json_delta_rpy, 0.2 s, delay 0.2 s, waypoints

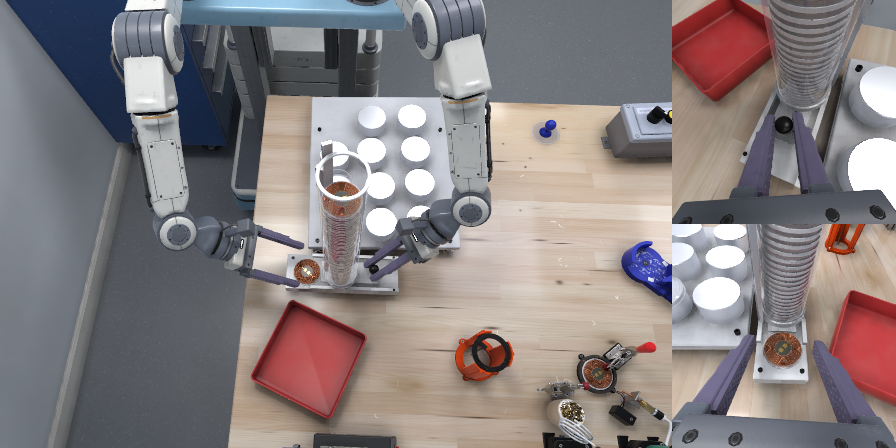R 845 62 73, 4 79 -61, 100 -5 0, 67. L 845 218 54, 31 -64 -71, -90 -43 0, 19. Camera 1131 155 992, -38 -2 -93, -4 100 0

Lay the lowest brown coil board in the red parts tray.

{"right": {"position": {"x": 0.4, "y": 5.8, "z": -10.7}, "rotation": {"roll": -0.1, "pitch": -0.1, "yaw": -0.2}}, "left": {"position": {"x": 0.9, "y": -4.6, "z": -0.2}, "rotation": {"roll": -0.2, "pitch": 0.4, "yaw": 0.2}, "grip": 0.00}}
